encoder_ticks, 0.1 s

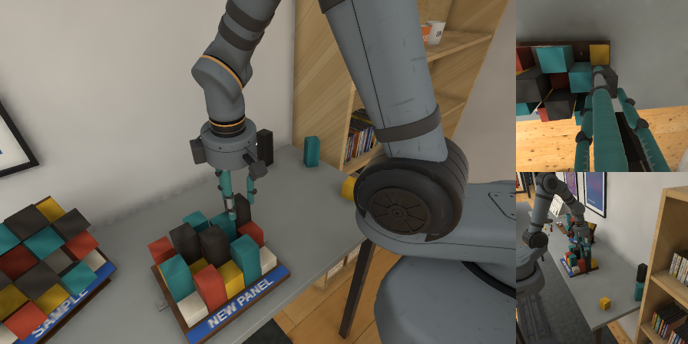R joints -42 27 18 126 -17 36 -29, 489 163 154, 11 -4 -99, 64 -76 11, 52. Torso joints 833. Base. Camera 89 398 557, 65 -49 -57, -63 -77 -5
1575,2358,2249,3478,1853,2462,1723,52,833,0,0,2048

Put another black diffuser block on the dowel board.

1572,2362,2265,3487,1855,2433,1735,32,833,0,0,2048
